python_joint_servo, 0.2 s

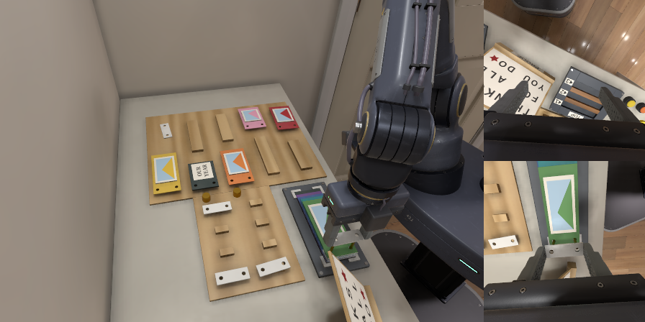R joints -16 27 11 106 -27 59 -27, 412 -87 74, 0 0 -100, -93 36 0, 58. L joints -15 19 0 86 -20 81 19, 459 183 196, 0 0 -100, 0 100 0, 110. Torso joints 415. Base. Camera 747 60 551, -42 -58 -70, -83 56 3
right.servo_j([-0.271, 0.475, 0.184, 1.846, -0.470, 1.034, -0.478])
right.gripper.move(0.058)
left.servo_j([-0.258, 0.334, 0.004, 1.503, -0.344, 1.409, 0.335])
left.gripper.move(0.110)
torso.move(0.415)
base.move(0.000, 0.000, 0.000)

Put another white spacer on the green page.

right.servo_j([-0.269, 0.484, 0.181, 1.851, -0.475, 1.020, -0.474])
right.gripper.move(0.053)
base.move(0.000, 0.000, 0.001)
